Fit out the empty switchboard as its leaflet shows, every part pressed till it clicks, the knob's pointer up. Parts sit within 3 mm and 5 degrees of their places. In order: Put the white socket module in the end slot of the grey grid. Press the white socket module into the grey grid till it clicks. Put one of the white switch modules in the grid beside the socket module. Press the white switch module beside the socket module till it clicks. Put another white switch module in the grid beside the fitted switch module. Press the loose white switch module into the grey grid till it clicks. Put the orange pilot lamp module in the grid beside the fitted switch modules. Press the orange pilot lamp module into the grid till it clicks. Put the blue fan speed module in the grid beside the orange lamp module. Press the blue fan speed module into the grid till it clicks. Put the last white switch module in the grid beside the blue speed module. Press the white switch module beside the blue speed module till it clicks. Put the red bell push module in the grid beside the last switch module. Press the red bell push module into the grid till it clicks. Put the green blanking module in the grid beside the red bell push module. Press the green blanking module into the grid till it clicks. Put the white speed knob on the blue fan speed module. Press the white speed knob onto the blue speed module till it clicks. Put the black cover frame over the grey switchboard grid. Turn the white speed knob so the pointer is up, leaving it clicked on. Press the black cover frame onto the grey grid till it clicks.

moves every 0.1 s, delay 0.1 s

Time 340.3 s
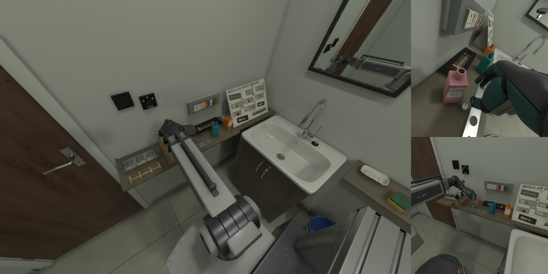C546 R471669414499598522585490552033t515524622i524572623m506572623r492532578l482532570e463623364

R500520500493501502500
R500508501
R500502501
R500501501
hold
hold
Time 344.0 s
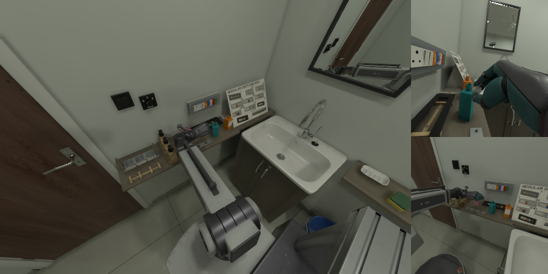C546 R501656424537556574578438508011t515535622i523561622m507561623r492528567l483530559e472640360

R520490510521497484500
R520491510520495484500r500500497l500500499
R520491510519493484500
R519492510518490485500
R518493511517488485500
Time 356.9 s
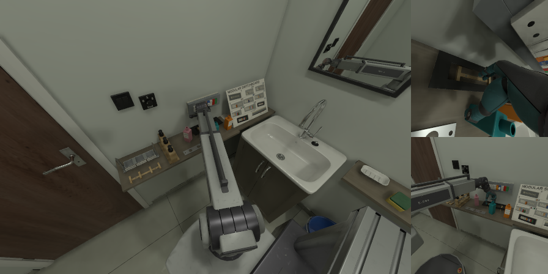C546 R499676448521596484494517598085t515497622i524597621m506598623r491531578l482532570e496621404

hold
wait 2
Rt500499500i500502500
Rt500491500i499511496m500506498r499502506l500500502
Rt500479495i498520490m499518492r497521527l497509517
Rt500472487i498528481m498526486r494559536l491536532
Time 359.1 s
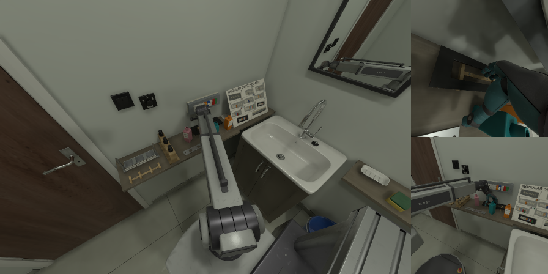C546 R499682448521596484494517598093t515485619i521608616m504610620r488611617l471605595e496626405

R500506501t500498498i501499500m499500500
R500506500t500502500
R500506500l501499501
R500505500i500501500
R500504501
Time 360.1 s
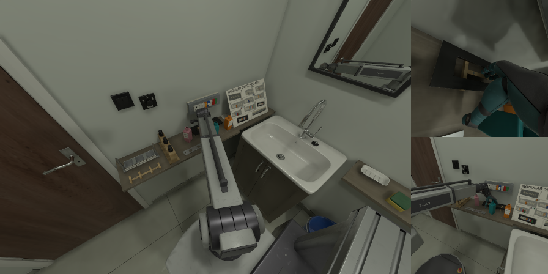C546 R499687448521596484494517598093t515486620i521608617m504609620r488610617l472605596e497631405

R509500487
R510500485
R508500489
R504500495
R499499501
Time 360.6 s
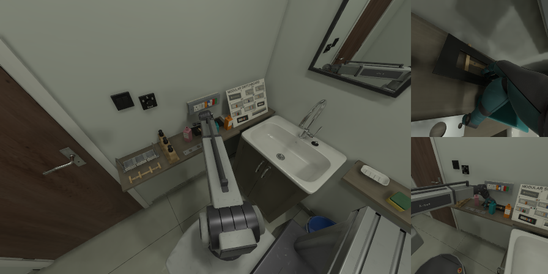C546 R504687442521596485494517598093t515486620i521608617m504609620r488610617l472605596e500631399

R496497505
R495491506
R496485505
R497484505500497501500
R496487507500492504500
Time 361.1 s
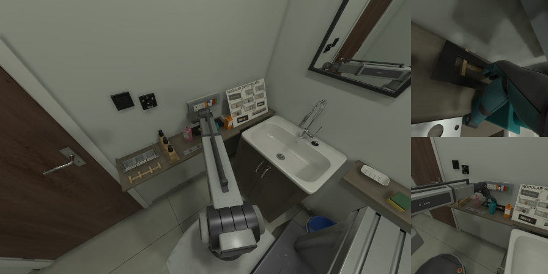C546 R502683444521596485494517598093t515486620i521608617m503609620r488610617l472605596e499628400

R495492509500488506500
R494497511501485508500
R494499512502484509500
R495500512502484509500
R495502512503484509500
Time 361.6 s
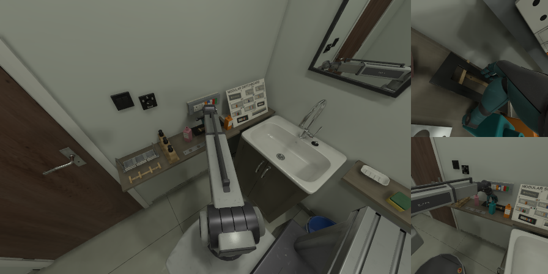C546 R499680450512599490468513594093t515486620i521608617m503609620r488610617l472605596e505625404

R495503513505484509500
R495504513506487507500
R497505511505491506500
R498506507503494504500
R499505503
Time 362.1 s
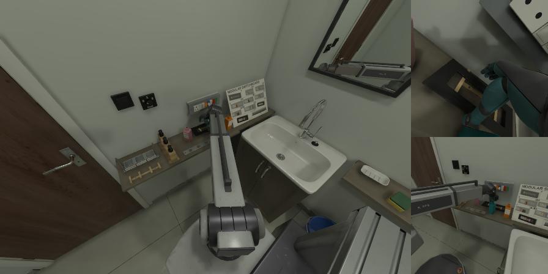C546 R497681456501600500446500584093t515486620i521607617m503609620r488610617l472605596e513629409

hold
hold
hold
R500504500499503500500
R501507500499505500500
R501510500500505500500
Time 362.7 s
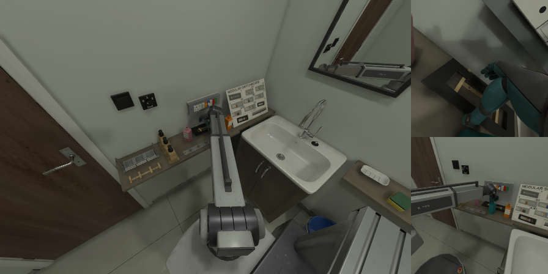C546 R497683456500600500446500584093t515486620i521607617m503609620r488610617l472605596e514631410

R500511500500504500500
R499512500
R499511500
hold
R500502500
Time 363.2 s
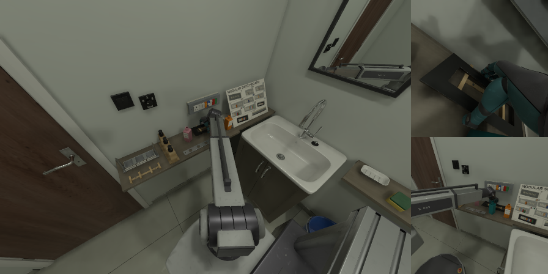C546 R497689456500600499451500587093t515486620i521607617m503609620r488610617l472605596e513635409

hold
Rt500501501i500498501m501499501r500499501l500496503
Rt500505502i500495502m501495502r500495502l500494504
Rt500508502i500493503m500492502r500492502
Rt500510501i500491503m500490501r500490501l500497502
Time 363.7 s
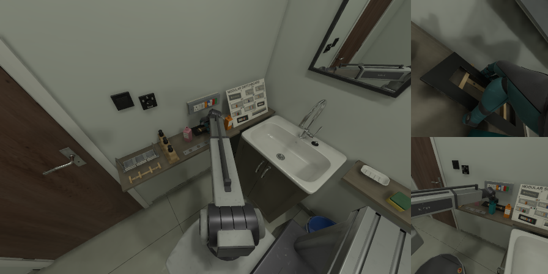C546 R497689456500600500451500587093t515489621i521604618m504606622r488607619l472601599e513636409

R499500501t500503501i500499500m500500501r500497501l500499500
Rt501522502i499491502m500497501r500499500l500499500
Rt502542499i499482503m500492501r500497501
Rt503551495i499475504m500488501r500492502
Rt502548495i500474504m500488501r500490502
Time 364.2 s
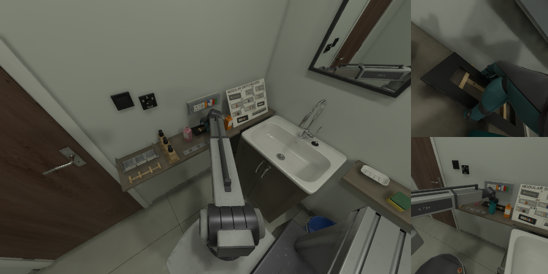C546 R497689456500600500451500587090t515496623i521602619m504601623r488602619l472598600e513636409

Rt502550493i500470504m500484501l500498502
hold
hold
R499495498504499500500
R498490495509497501500
R496486493514496502500
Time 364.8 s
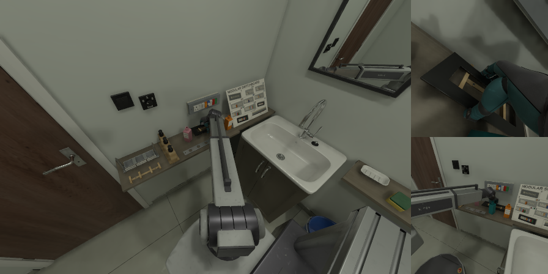C546 R497688456499600502451498587090t516496623i521602620m504600623r487601619l472596601e513636408

R496484492517495503500t500551493m501486501
R497483492518495503500
R499484492517496504500
R500486492517496506500
R500488493517495507500
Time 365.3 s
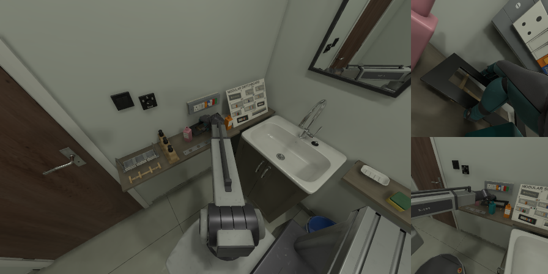C546 R495680453493595530445471578090t516496623i521602620m504600624r487601619l472596601e516636393

R501489494516496507500
R502489494515496507500
R502489494514496508500
R502489495515496509500t499551492r501491502
R502488495515497510500
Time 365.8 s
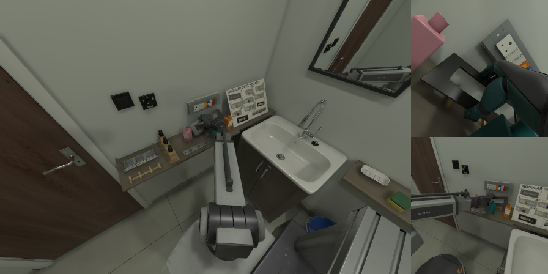C546 R495672450479581555445443561090t516496623i521601620m504600624r487601619l472596601e522642383

R502485495515497511500
R504482495513497512500
R504479495511499514500
R503476496506502514500
R503474497499504514500
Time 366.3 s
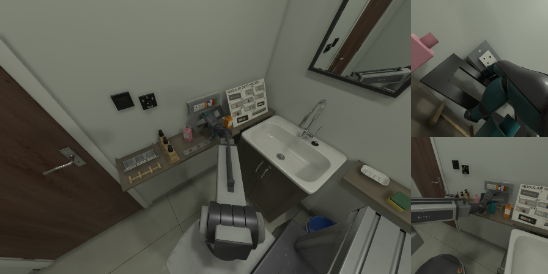C546 R497663447462558572457420542090t514496623i522601620m504600624r488601619l472596601e527648378

R503473498493506513500
R503475499490508512500
R502478500488508511500t502551493r500491502
R502481501487508510500
R502483502488508508500
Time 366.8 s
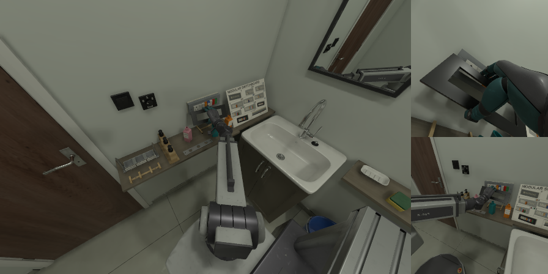C546 R499649446457557570482419556090t514496623i522601620m504600624r488601619l472596601e525639373

R502485502489508508500
R502487501490507507500
R501489501491506507500
R501491502491505506500
R501491502492505506500
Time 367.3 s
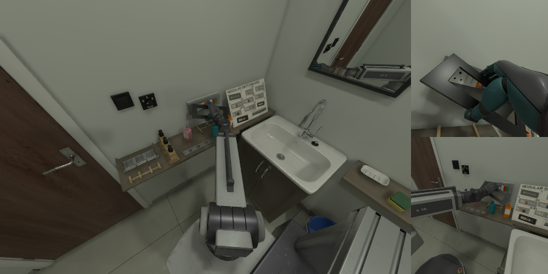C546 R500642446457565563501431572090t514496623i522601620m504600624r488601619l472596601e522628371

R501492502492506506500t503551493
R501492502492506506500
R502493502492505506500
R502493502492505506500
R502493502492506507500
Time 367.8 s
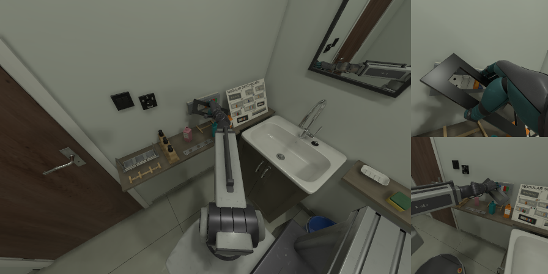C546 R501638447455569557516444581090t514496623i522601620m504600624r488601620l472596601e521621372

R501492502492506507500
R501493503491506508500
R502492504490507509500
R503492504489508510500
R504492503488509510500
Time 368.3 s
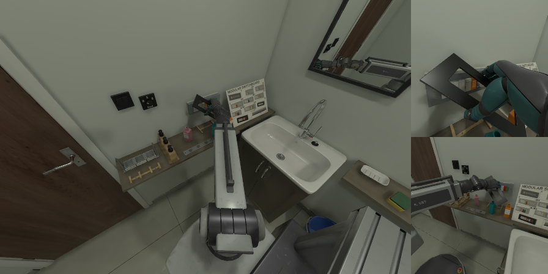C546 R503634448451571551533461586090t514496623i522601620m504600624r488601620l472596601e519613373

R504493503488509511500
R504493504489509512500
R504494504489509512500t504551493m500486500
R504494504489510512500
R504495504489510512500
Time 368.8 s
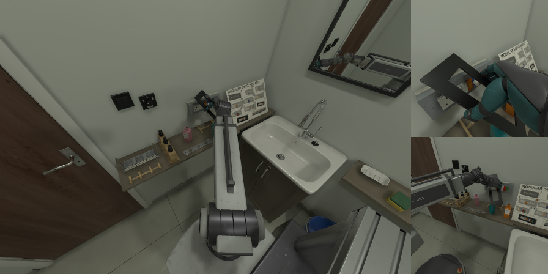C546 R505630449444570544552488584090t515496623i522601620m504600624r488601620l472596601e519605377

R504496504489509512500
R504497504490509512500
R504498504490509512500
R504498504491509513500t501551493
R504499505491510513500
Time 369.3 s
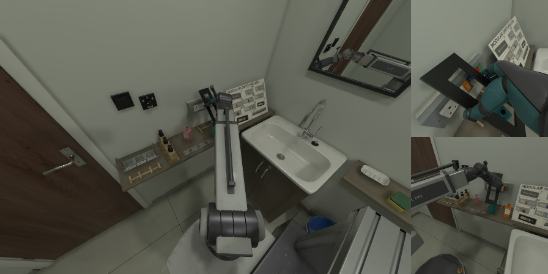C546 R507628450436564542566517573090t516496623i521601620m504600623r488600620l472596601e520599383

R504500505491510513500
R504500504491510513500
R503501504492510513500
R503502504492510513500t500551493
R503503505492509514500
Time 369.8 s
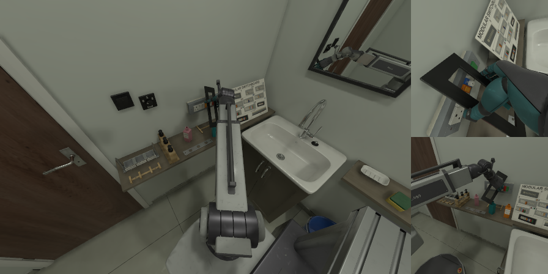C546 R509628452429554546570545555090t516496623i521601620m504600623r488600620l472596601e523596387

R503504505493509514500
R502505505493510514500
R502505504494511514500
R502505504494511514500
R502506505494510514500
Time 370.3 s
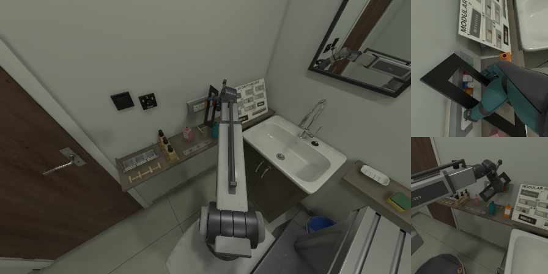C546 R511630455426541553563569535090t515496623i521601620m504600623r488601620l472596601e526597391

R501507505494510514500
R501508505494511514500
R500508504494511514500
R500508504495511514500
R500509505495511514500t500550493r501491502
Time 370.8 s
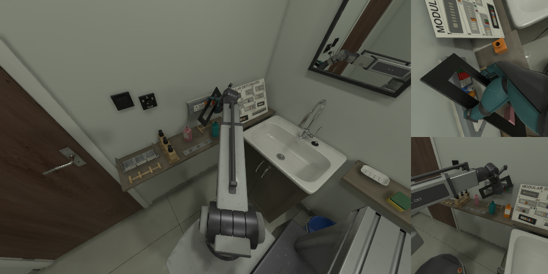C546 R512633457428528564548586516090t515496623i521601620m504600623r488601620l472596601e529600394

R500509505495511514500
R499509504495511513500
R499509504495511513500
R498510504495511514500
R498510504495511513500
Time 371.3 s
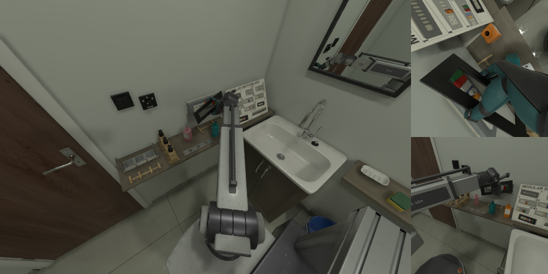C546 R512637460437517576526597500090t514496623i521601620m504600623r488601620l472596601e530605395

R498507503496509510500
R498505502497507507500
R498503501498504504500
R499502501
hold
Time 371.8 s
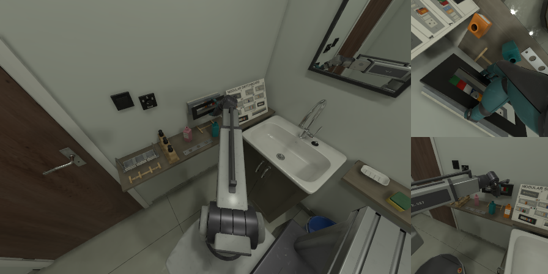C546 R512641461447512584508599491090t514496623i522601620m504600623r488601620l472596601e529609395

Rt503550493r500490502
hold
hold
R496501506499501501500
R493501511497502501500
R491500513498502501500
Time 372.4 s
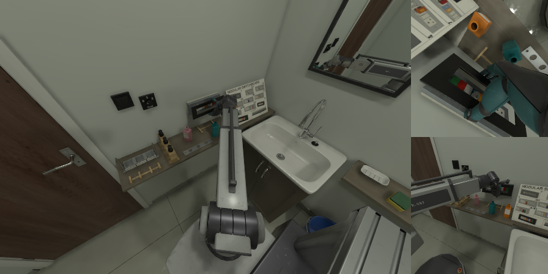C546 R511641463448512584507599490090t515496623i521601620m504600623r488601620l472596601e529609396

R492499511
R494499508
R496500505
R497500503
hold
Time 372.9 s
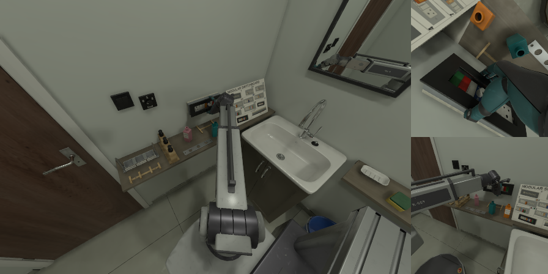C546 R508641467449513585507599489090t515496623i521601620m504600623r488601620l472596601e526609401

R499500501
R499500501
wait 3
R499500502
R498500503
R496500504500499499500
R496500504
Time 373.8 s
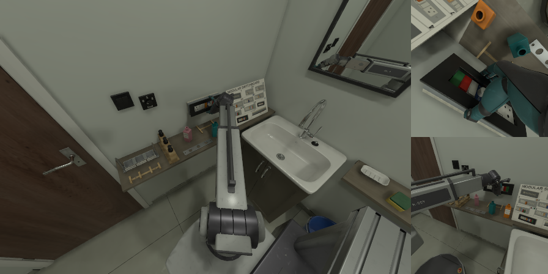C546 R508641468449513585507599489090t515496623i521601620m504600623r488601620l472596601e525609402

R497502503
R498503501
R499503501502500502500
R498503502504500504500
R498503503506500504500
